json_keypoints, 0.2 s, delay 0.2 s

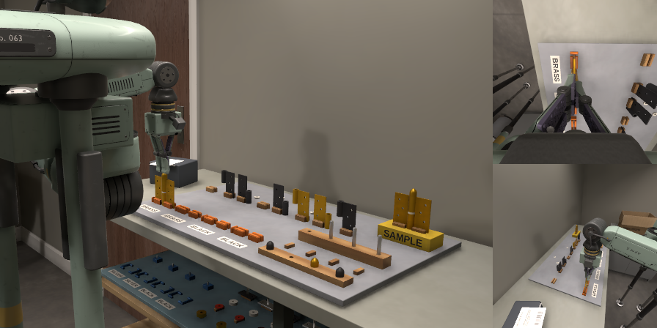R 597 273 123, 1 1 -100, 99 -10 1, 0. Base. Camera -294 -798 425, 74 64 -21, 66 -75 2
{"arm": {"points": [595.7, 272.1, 242.6, 587.0, 273.9, 122.5, 606.9, 271.9, 122.7]}, "base": [0.0, 0.0, 0.000]}

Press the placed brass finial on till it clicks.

{"arm": {"points": [596.9, 273.3, 239.5, 578.2, 274.8, 119.5, 616.0, 270.9, 119.5]}}
